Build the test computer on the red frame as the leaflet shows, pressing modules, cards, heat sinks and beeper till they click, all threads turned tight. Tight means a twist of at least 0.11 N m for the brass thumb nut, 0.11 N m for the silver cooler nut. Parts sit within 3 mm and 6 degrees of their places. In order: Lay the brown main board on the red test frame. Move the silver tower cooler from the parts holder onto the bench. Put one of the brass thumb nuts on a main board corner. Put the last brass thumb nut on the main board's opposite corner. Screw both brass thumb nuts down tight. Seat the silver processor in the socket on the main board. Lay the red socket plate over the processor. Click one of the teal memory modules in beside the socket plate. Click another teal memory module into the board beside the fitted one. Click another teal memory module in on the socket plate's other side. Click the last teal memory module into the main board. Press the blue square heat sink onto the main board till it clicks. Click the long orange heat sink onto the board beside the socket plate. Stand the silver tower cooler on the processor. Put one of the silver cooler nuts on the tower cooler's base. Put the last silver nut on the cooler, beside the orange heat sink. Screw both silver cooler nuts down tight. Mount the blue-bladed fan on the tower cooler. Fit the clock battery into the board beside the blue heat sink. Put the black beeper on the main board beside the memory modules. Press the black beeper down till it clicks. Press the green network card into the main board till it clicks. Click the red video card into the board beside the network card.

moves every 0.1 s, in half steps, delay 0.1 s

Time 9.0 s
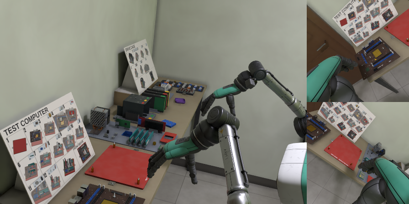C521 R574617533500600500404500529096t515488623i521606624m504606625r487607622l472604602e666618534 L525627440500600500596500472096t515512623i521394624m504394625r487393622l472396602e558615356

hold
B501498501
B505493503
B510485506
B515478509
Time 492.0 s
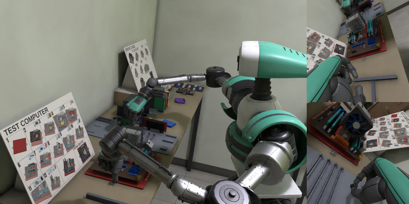C521 R496668607480598507455497411001t515535624i516557625m507545563r490542556l478541551e597608643 L483654469500600499515499401008t517469606i518436608m506456574r490460566l478461560e555623406

R573476412501490497500t502509497r499501499
R559476402501490497500
R545476392499490498500
R534478387499490498500
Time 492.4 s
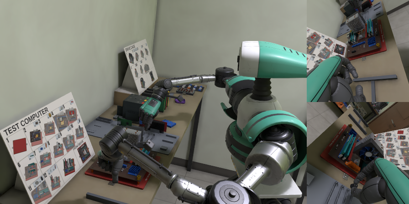C521 R511663587480598505461497408001t515536624i516557625m507545563r490543556l478541550e602608643 L483654469500600499515499401008t517469606i518436608m506456574r490460566l478461560e555623406

R520478384499490498500
R512482386499492498500e428490491
R507500389497492499500e421486484
R504524403498494501500
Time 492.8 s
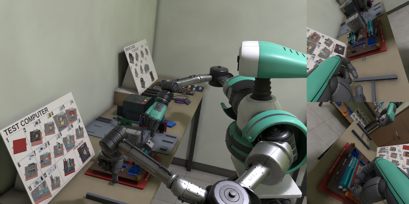C521 R515659562481598504467497405001t515536624i516557625m507545563r489543556l478541550e588606641 L483654469500600499515499401008t517469606i518436608m506456574r490460566l478461560e555623406

R503552440498496501500
R503570476
R501564497
R501546502
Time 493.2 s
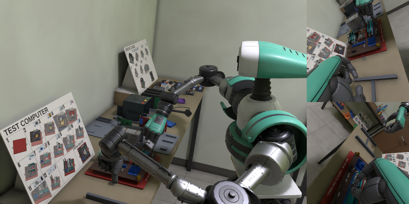C521 R515672551481598503470497405001t515536624i516558625m507545563r489543556l478541550e580608639 L483654469500600499515499401008t517469606i518436608m506456574r490460566l478461560e555623406

R501524502500500500500
hold
hold
hold
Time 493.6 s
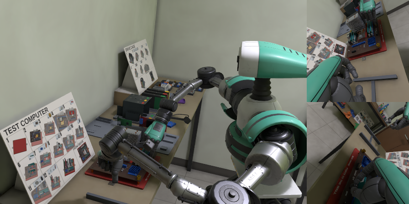C521 R515675551481598503470497405001t515536624i516558625m507545563r489543556l478541550e579609639 L483654469500600499515499401008t517469606i518436608m506456574r490460566l478461560e555623406

hold
hold
R497500499
R496504501
R497508499
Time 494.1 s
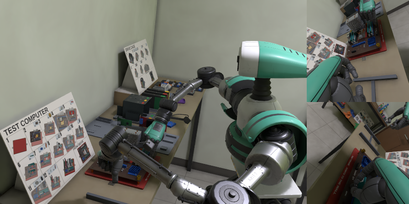C521 R515676552481598503470497405001t515536624i516558625m507545563r489543556l478541550e579609639 L483654469500600499515499401008t517469606i518436608m506456574r490460566l478461560e555623406

R500508500
R500508500
R500508500
R500510500
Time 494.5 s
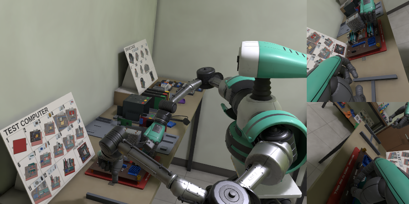C521 R514677551481598503470497405001t515536624i516557625m507545563r489543556l478541550e579610638 L483654469500600499515499401008t517469606i518436608m506456574r490460566l478461560e555623406

R501510502
R501498502
hold
hold
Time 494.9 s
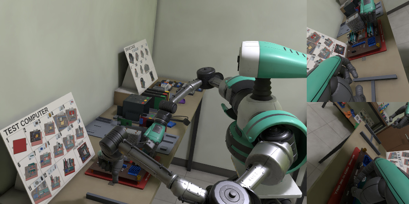C521 R515677551481598503470497405000t515536624i516558626m507545563r489543556l478541550e579610638 L483654469500600499515499401008t517469606i518436608m506456574r490460566l478461560e555623406

hold
hold
R500500500
R500502500
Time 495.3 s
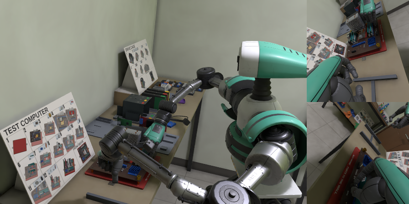C521 R515677551481598503470497405000t515536624i516558626m507545563r489543556l478542550e579610638 L483654469500600499515499401008t517469606i518436608m506456574r490460566l478461560e555623406

R500506500
R500508500
R500498500
hold
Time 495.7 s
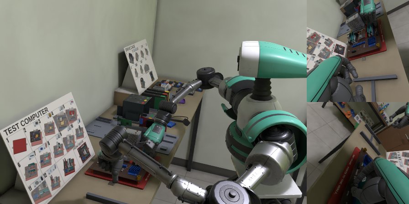C521 R515677551481598503470497405000t515536624i516558626m507545563r489543556l478541550e579610638 L484654469500600499515499401008t517469606i518436608m506456574r490460566l478461560e555623406

hold
hold
hold
hold
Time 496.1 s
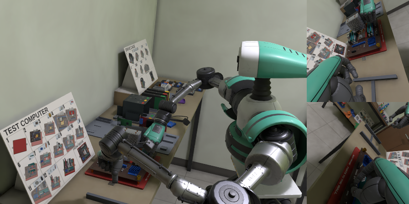C521 R515677551481598503470497405000t515536624i516558626m507545563r489543556l478541550e579610638 L483654469500600499515499401008t517469606i518436608m506456574r490460566l478461560e555623406

R499494503
R499488503
R500488500498500501500
Rt502508498i501490497
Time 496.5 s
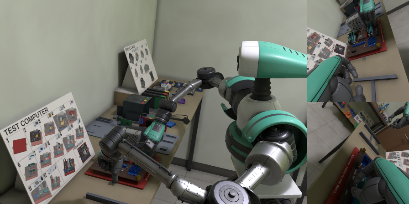C521 R514675552480598502470496405001t515536624i516558626m507545563r489543556l478541550e579609639 L483654469500600499515499401008t517469606i518436608m506456574r490460566l478461560e555623406

hold
hold
R501502502
R501504502502498499500
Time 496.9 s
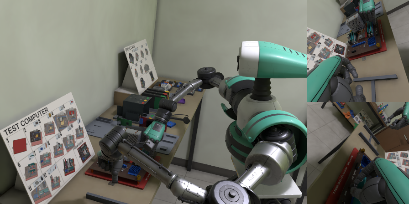C521 R514676552480598502470496405001t516535624i516557626m507545563r489543556l478541550e579610639 L483654469500600499515499401008t517469606i518436608m506456574r490460566l478461560e555623406

R501506502
R501508502
R500508500
R500508500
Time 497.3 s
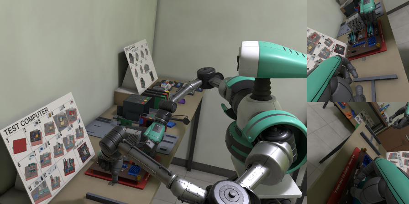C521 R515677552481598503471497404001t516535624i516557625m507545563r489543556l478541550e579610639 L483654469500600499515499401008t517469606i518436608m506456574r490460566l478461560e555623406

R500508500
R500498500
hold
hold
